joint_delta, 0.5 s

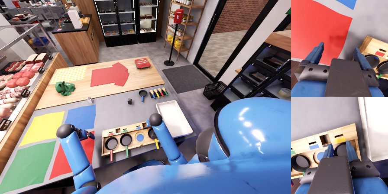R joints -10 -15 131 -7 -100 20, 385 -192 99, 29 -8 -95, -23 -97 1, 41. L joints 13 4 112 1 -111 -12, 453 297 87, 9 0 -100, 0 -100 0, 94. Torso joints 699. Base. Camera 102 -28 820, 60 -23 -77, -36 -93 0

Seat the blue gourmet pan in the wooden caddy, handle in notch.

R538661338500506502504 L500500499500500500500 B500500500
